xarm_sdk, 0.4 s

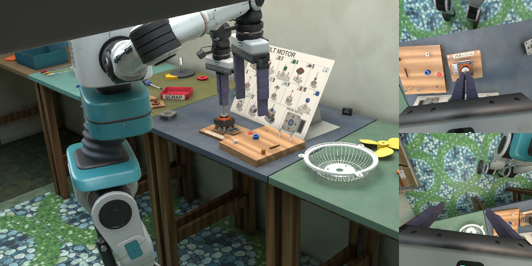R 331 -386 319, 0 0 -100, 0 100 0, 128. L 454 158 124, 0 0 -100, -37 93 0, 5. Base. Camera -156 -1532 771, 27 88 -39, 95 -31 -6
right.set_servo_cartesian([330.7, -386.0, 318.8, 180.0, 0.0, -179.9])
right.set_gripper_position(850)
left.set_servo_cartesian([453.9, 158.4, 124.2, 179.9, 0.2, -158.1])
left.set_gripper_position(34)
base.move(0.0, 0.0, 0.0)

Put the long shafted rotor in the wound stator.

right.set_servo_cartesian([330.4, -386.2, 318.8, 180.0, 0.0, -179.9])
left.set_servo_cartesian([453.8, 158.3, 110.2, 179.9, 0.2, -158.0])
left.set_gripper_position(2)
